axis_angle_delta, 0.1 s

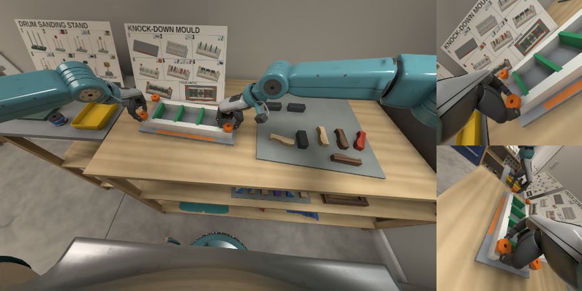R 525 -7 898, 1 0 -100, 37 93 0, 14, tips 11 26 124, 23 68 125, 6 43 67. L 557 325 898, 0 0 -100, -100 3 0, 16, tips 14 -25 124, 16 -68 125, 6 -44 65. Base. Camera 165 5 1290, 57 4 -82, 7 -100 0

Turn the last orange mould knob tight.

right position: -0.4 0.2 0.1; rotation: 0.01 0.02 -1.00 17.4; gripper: 0.0; thumb: 0.7 2.0 -0.6; index: -0.5 -1.9 -0.7; middle: 0.0 0.0 -0.3
left position: -0.1 -0.1 0.0; rotation: -0.01 0.00 -1.00 17.5; gripper: 0.2; thumb: 0.5 -2.0 -0.5; index: 0.2 2.0 -0.5; middle: 0.0 -0.1 -0.2
base: 0.0 0.0 0.0
